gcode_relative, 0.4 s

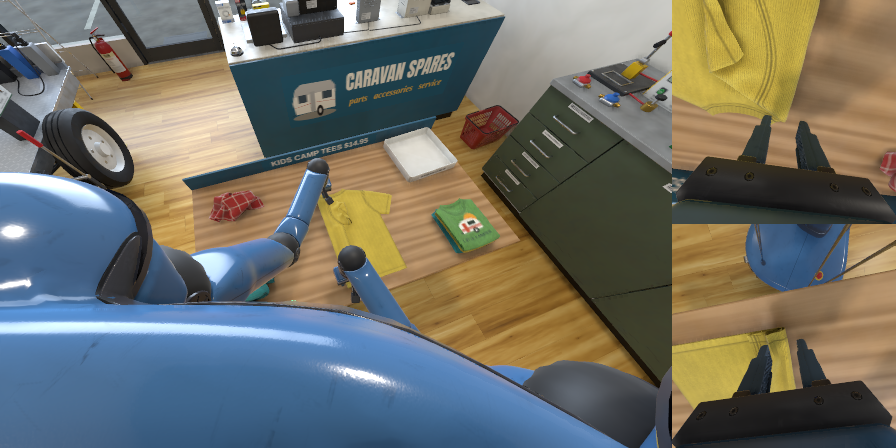R 298 26 61, 0 0 -100, -56 83 0, 36. L 620 236 62, 17 12 -98, -56 83 0, 36. Base. Head 15 62. Camera 92 17 868, 45 12 -88, 26 -97 0

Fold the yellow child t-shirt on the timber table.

T1 G91 G1 X0.6 Y-1.7 Z-21.5
T2 G91 G1 X2.8 Y1.9 Z-22.1 A-2.4 B3.0 C0.3 S36.0
